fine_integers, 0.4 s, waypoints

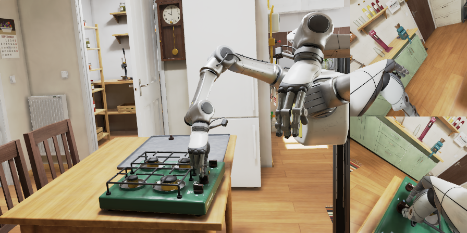R 509 301 100, 0 1 -100, 20 98 1, 9, tips 16 33 134, 16 69 135, 7 48 70, -11 46 62. L 270 711 351, 0 -1 -100, -50 -86 1, 104, tips 9 10 133, 25 -112 135, 6 -113 135, -11 -113 131. Base. Camera 429 1548 539, 13 -98 -18, -99 -12 -8
50896,30138,9977,-3123,-31234,-120,914,1574,3343,13409,1627,6942,13541,730,4813,6968,-1059,4574,6193,26959,71087,35094,30217,-8147,-7,10370,877,993,13308,2488,-11246,13485,649,-11256,13531,-1135,-11318,13131,0,0,0

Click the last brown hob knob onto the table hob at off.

53881,18525,15799,-5437,-30929,2,1901,1426,2558,13407,1627,7542,13541,718,4670,7757,-1057,4361,7085,26923,71037,35138,30221,-8146,-2,10370,877,990,13309,2492,-11246,13485,652,-11255,13531,-1136,-11317,13131,0,3,-1
